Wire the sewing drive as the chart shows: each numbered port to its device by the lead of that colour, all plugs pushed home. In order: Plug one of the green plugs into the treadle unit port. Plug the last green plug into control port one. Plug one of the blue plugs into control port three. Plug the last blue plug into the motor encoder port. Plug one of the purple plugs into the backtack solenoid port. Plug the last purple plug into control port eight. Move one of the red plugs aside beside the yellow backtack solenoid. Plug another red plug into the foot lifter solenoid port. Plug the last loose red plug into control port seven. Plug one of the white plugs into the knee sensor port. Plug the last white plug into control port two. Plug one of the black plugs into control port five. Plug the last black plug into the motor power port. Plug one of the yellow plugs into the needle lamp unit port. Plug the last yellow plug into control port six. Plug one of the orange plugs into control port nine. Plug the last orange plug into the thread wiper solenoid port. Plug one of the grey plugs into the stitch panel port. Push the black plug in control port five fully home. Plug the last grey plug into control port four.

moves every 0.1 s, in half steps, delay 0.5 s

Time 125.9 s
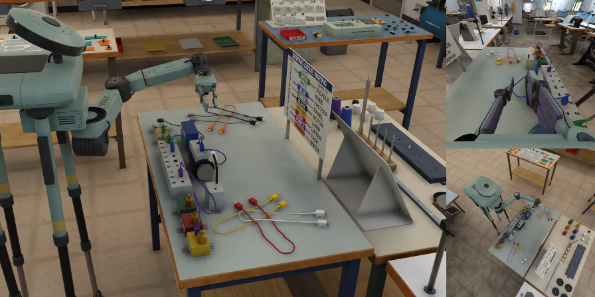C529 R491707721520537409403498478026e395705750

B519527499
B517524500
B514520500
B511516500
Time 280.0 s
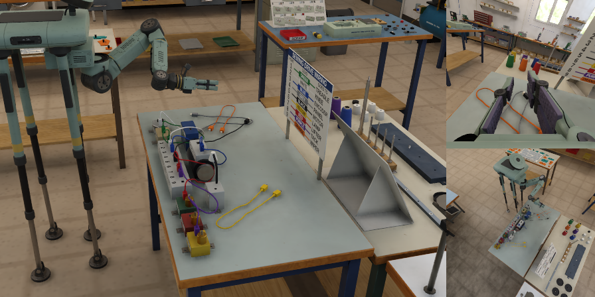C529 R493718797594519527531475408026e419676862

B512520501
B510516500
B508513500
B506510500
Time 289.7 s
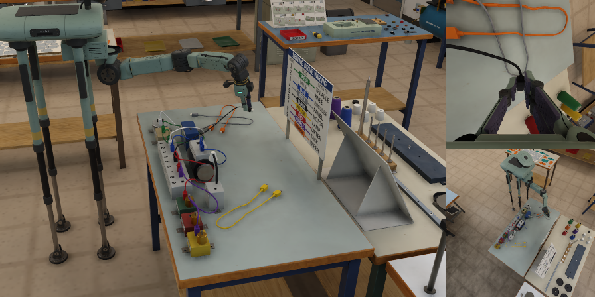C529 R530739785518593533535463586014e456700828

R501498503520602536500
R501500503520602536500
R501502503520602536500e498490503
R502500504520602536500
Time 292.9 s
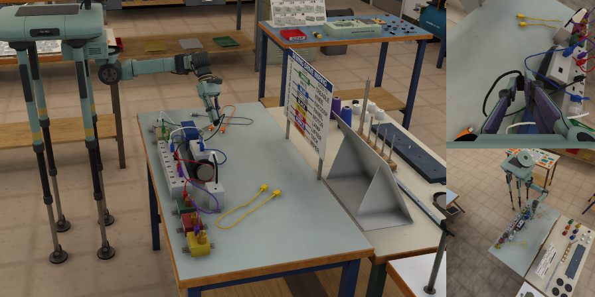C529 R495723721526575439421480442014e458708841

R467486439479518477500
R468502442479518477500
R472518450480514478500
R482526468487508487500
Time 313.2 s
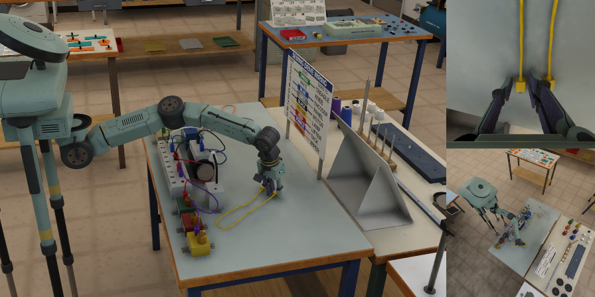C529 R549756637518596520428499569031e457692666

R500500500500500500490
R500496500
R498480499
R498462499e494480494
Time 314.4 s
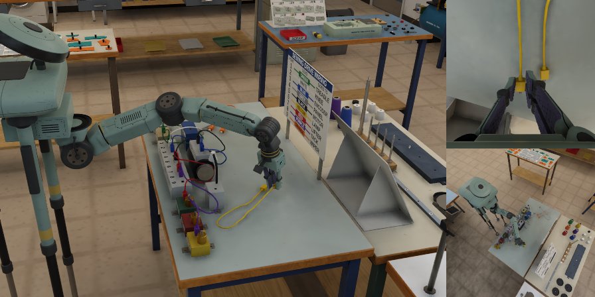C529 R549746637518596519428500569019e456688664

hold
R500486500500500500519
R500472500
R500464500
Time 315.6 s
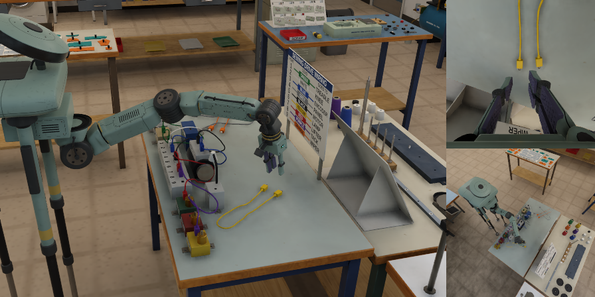C529 R549731637518596519428500569031e455683660

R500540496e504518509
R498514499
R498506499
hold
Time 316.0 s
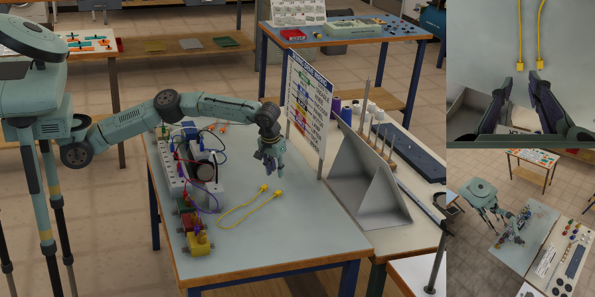C529 R548737636518596519429500570031e455684661

hold
hold
R507524507498502499500
R514546516498504499500
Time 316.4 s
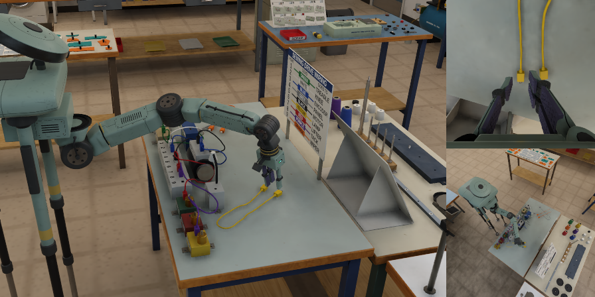C529 R548745635518597519429500570031e457689665

R510550514
R504538505
R500524500
R500514500
hold
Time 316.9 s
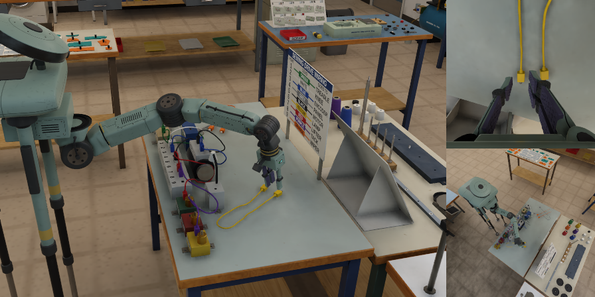C529 R548747635518597518430500571031e457690665

hold
R500500500499500502481
hold
R498500499500500500500
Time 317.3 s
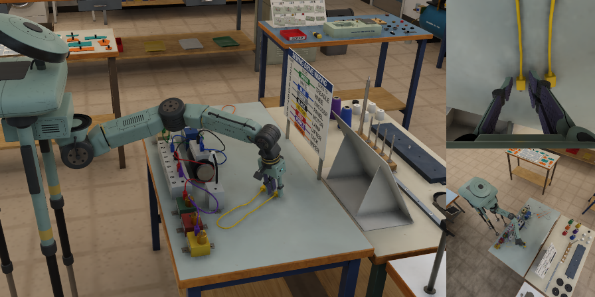C529 R550755637519597517430500572031e458695667

hold
R500500500
hold
hold
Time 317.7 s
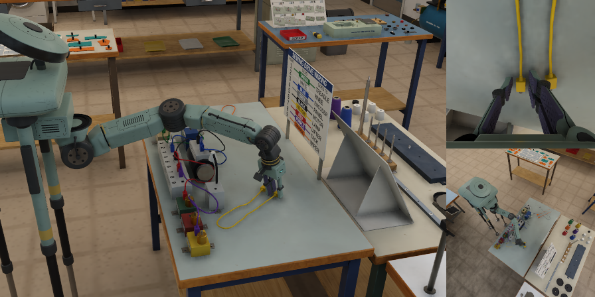C529 R550756637518597517430500572029e458695667

R500500500500500500490
R500496500
R500480500
R500462500e495478492
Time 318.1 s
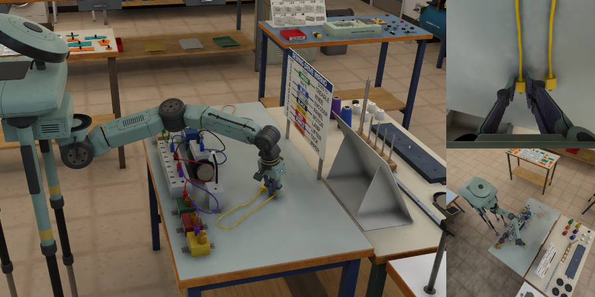C529 R550756637518597517430500572018e458695667

R500448500
R500444500
R500442500
R500446500
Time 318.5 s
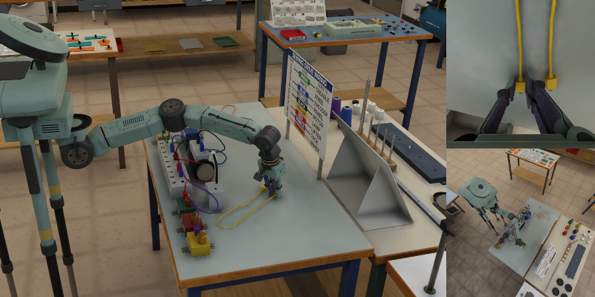C529 R550756637518597517430500572018e458695667

R500466500
hold
hold
hold
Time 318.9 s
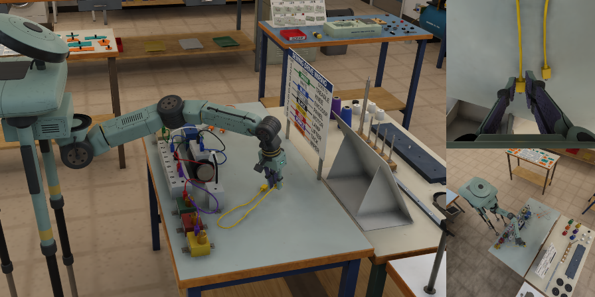C529 R550746637518597517430500572018e457691665

R500488500504514498500
R500478500508528495500
R500472500509534496500
R501472498509536496500
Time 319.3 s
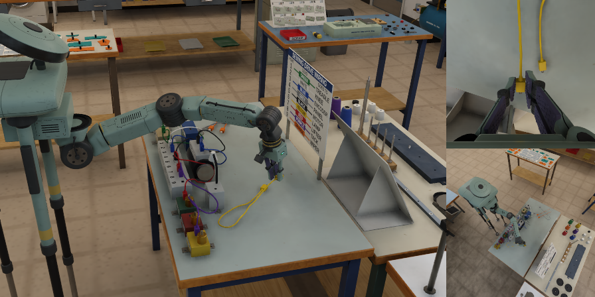C529 R550739637518597517430500572018e457689663

R502474501511534497500e493500519
R502472501512534496500e496506521
R502474501512534496500e493498519
R500474500514534497500e495500516
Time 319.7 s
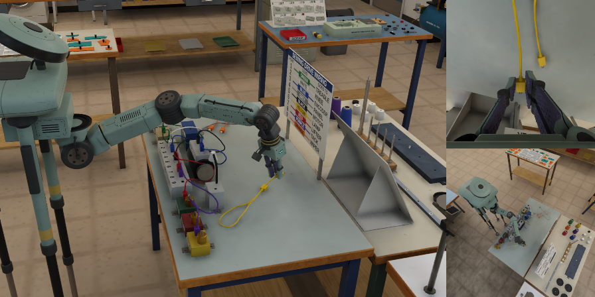C529 R550736637523596518441499580018e456687665

R500472500514532497500e496502514
R502474501514532497500e494498513
R502474501515532498500e495500511
R501472498515532498500e494502513
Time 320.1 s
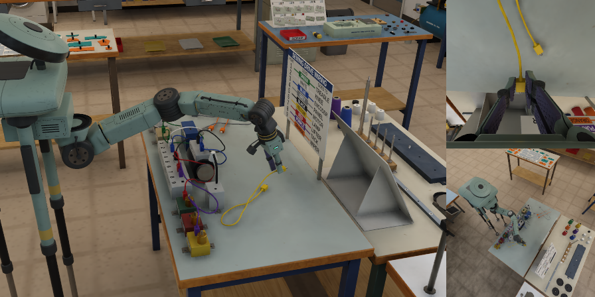C529 R550730637530593519463493593018e454686669

R500472500517532496500e496500514
R500474500517532496500e492492514
R500472500518532497500e494496510
R502472501518530497500e496502510
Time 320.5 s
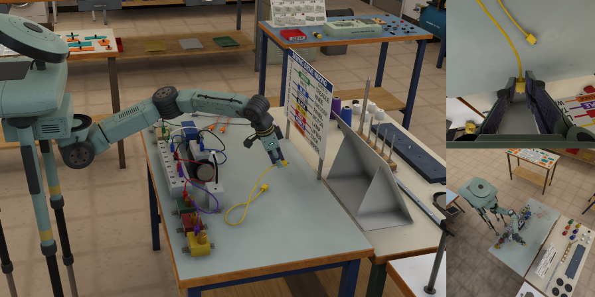C529 R550724637537591520487483598018e453686672

R502474501518530497500e495500511
R500474500518530497500
R501472498520530498500e496498507
R502474501520528498500e500506507
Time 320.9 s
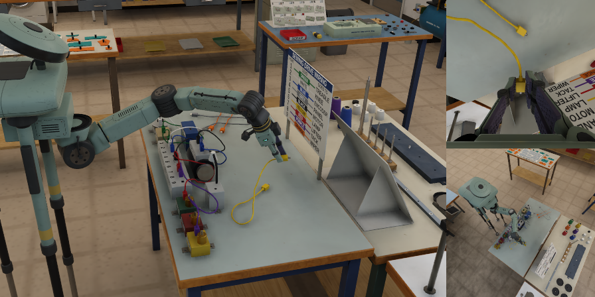C529 R550718637545587521510471595018e452685675

R502486501e499506506
R499494502503506499500
hold
hold
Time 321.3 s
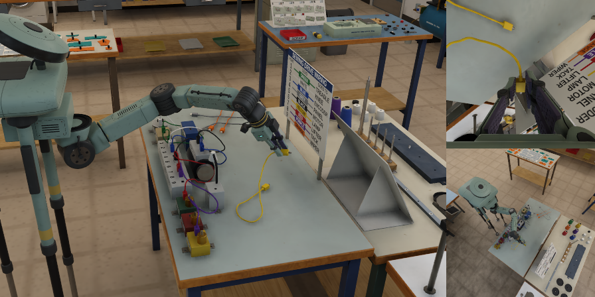C529 R550712637552583522531458585018e451684677

hold
hold
B497501500
B486502500
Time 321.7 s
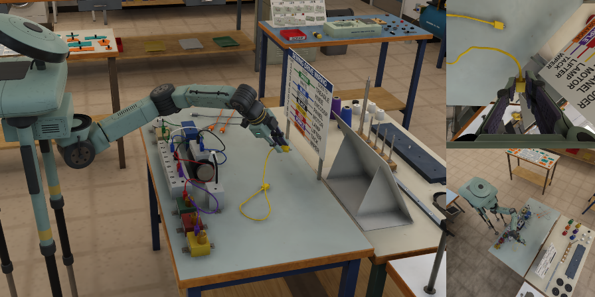C529 R551709637555581522539452579018e450685679

B472504500
R497494498501500498500 B459506500
R497496498 B448508501
R497498501 B442509501
B440509501
B444509500
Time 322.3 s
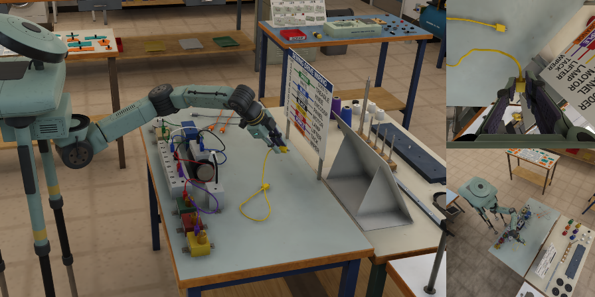C529 R547710637554581522539452579018e448685679

B452508500
B462506500
B474504501
B489502500
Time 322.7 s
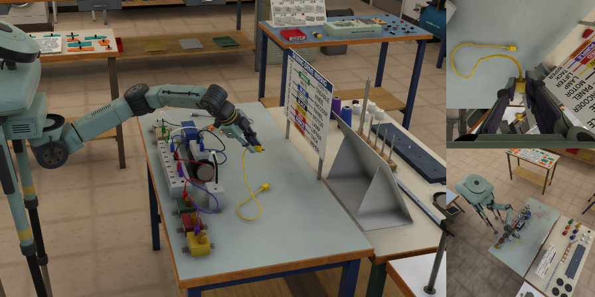C529 R524709637555581523539452579018e427685679

hold
hold
hold
hold
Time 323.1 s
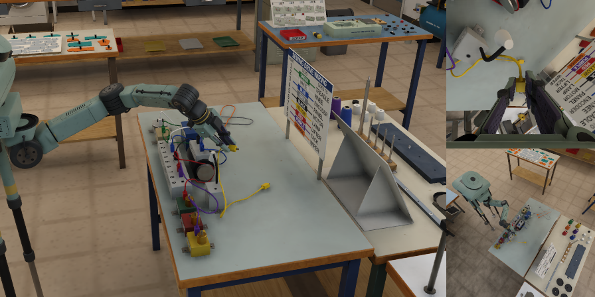C529 R504709637555580523539452579018e405685678

hold
hold
hold
hold
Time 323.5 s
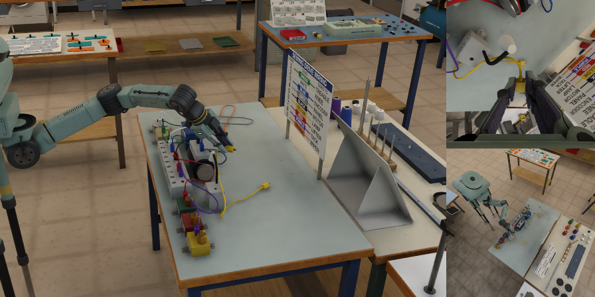C529 R503709637555581523539452579018e402685678

hold
hold
hold
hold
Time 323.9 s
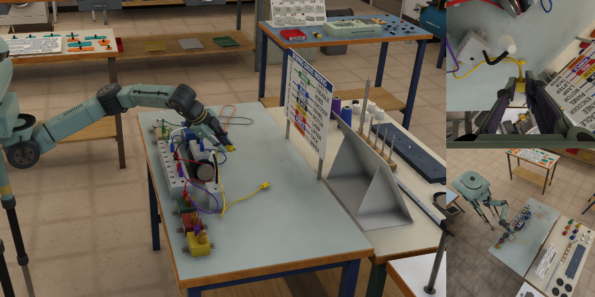C529 R503709637555581523539452579018e402685678

hold
hold
R498494496510512499500
R495488492520524498500
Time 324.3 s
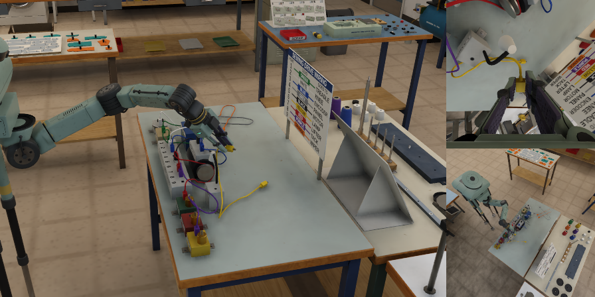C529 R503709637555581523539452579018e402685678

R494490491523530498500e494502513
R495496490522530499500e498514515
R495500492523528498500e499510513
R494500491524526499500
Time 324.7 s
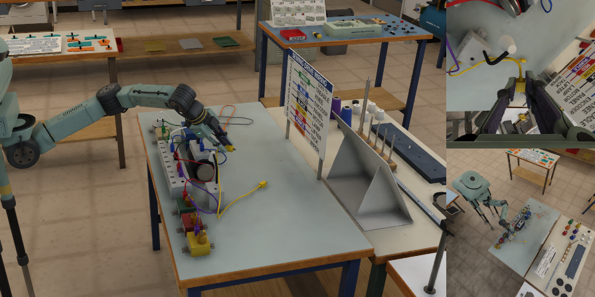C529 R503709637555580523539451578018e402685678

R495500490524528499500
R495502490524528499500
R495502492525526497500e497506512
R494500491527526498500e500516512
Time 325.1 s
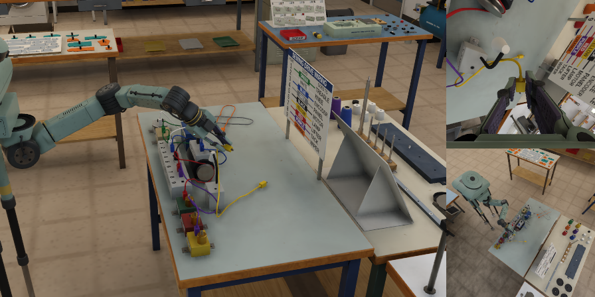C529 R501707635561576523554439558018e401686681

R494502491527524498500
R494502491527524498500
R494500491527524498500
R495500492529524499500e497504508
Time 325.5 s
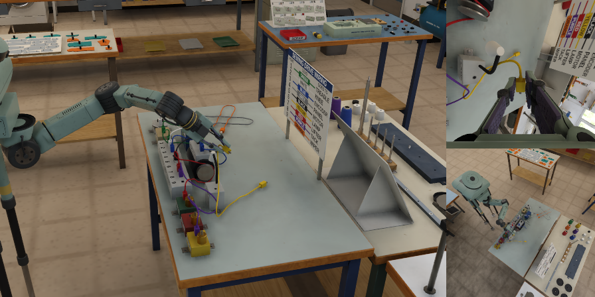C529 R500708633567570524562429534018e400686683

R496502491529524499500e503516507
R495502490529522499500e501510506
R494500491530522497500e495494504
R494500491530520497500e492488505
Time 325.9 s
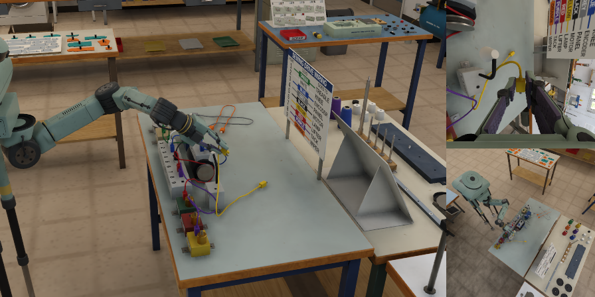C529 R499708631573564524564424507018e399687686

R494500491532520498500e497500505
R494502491531520500500e503516507
R495502492529520499500
R496500491532518498500
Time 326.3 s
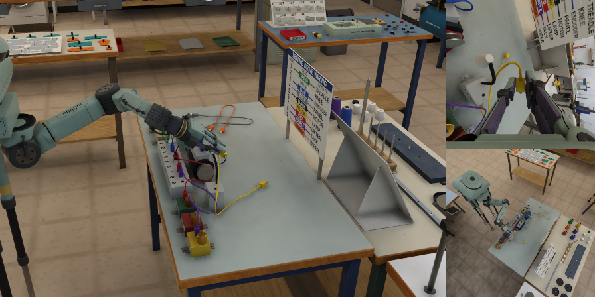C529 R498708629578558524562424479018e399688687

R495500490533518497500e499500502
R493502489532518498500e502512504
R495504492532516498500e501506503
R495502492533516499500
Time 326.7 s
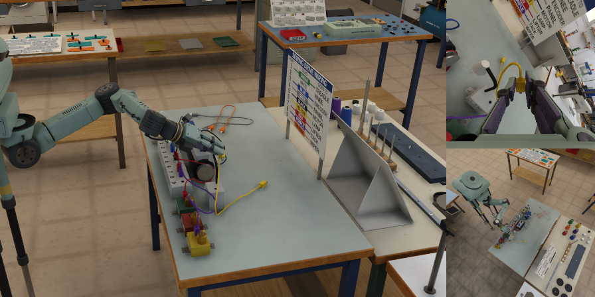C529 R496708627583551524556432453018e399689688

R494502491534516498500e499500502
R494504491534514498500e502510504
R494506491533514499500e500502500
R495508490533514499500e497490498
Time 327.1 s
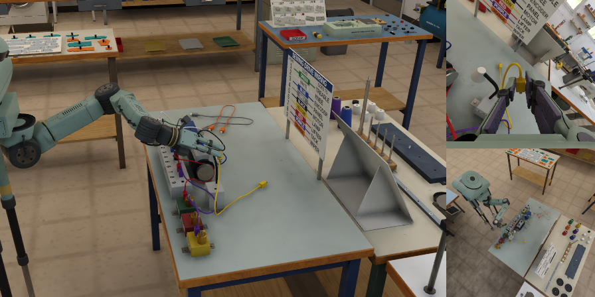C529 R495708625587543524547445431018e398689689

R494506491534512498500e500500500
R494508491534512498500e504510500
R494522491534512498500e503506499
R495538490530510497500e505504496
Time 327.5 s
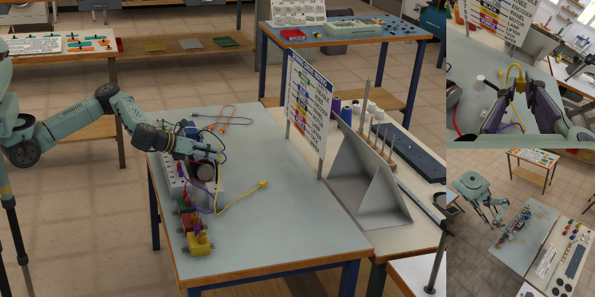C529 R494709623590536524537464414018e398689689

R497568493520506498500e510520495
R499590497
R500574500
R500542500
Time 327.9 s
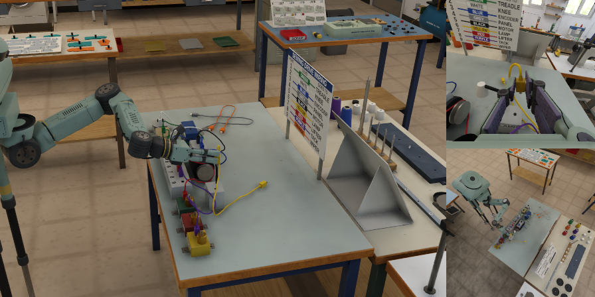C529 R492711621593528524528487405018e398689689

R498516499
hold
hold
hold
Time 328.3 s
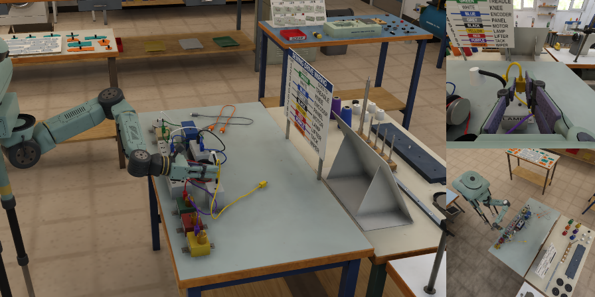C529 R492726620594524523524499403018e400694688

hold
hold
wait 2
R492506502502502501500
R483512504
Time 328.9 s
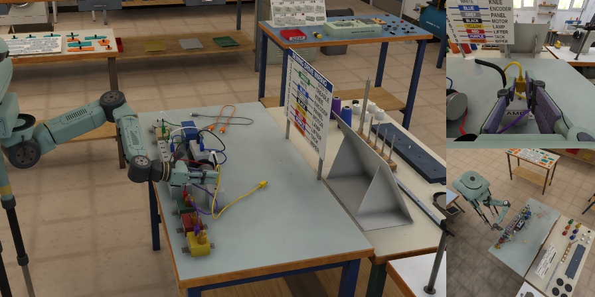C529 R492729620594524523524499403018e401697688

R486518503
R499520502
R517512499
R531504496
R534500495
R531500496
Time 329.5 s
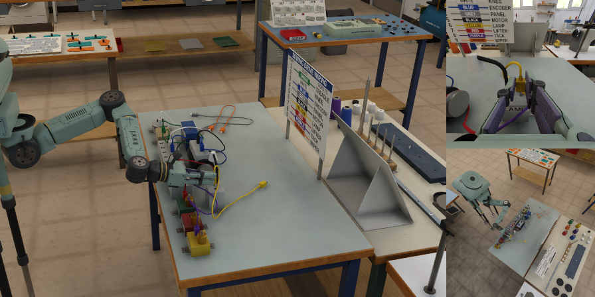C529 R490731621594524522523499403018e401697689

R525500497
R521500497
R513500498
R501500498
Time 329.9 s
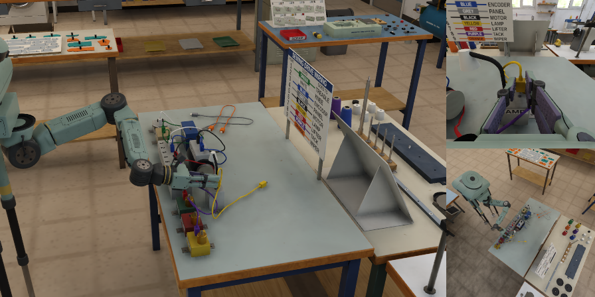C529 R494733620594524523524500403018e402699688

R483500501
R469500504
R464498506e489486514
R468498506
